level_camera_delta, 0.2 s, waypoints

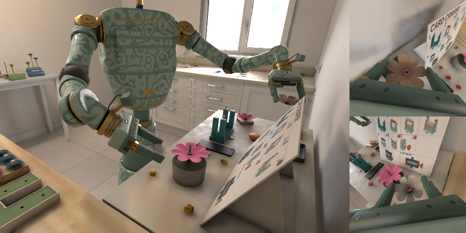R -36 269 437, 83 55 9, 11 1 -99, 70. L 446 210 720, 2 73 -69, -100 -3 -6, 98. Base. Camera 1281, 1 38 93, 100 -2 0

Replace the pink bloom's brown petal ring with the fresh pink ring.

R500500500500500500499 L511553506503493500498 B500500500
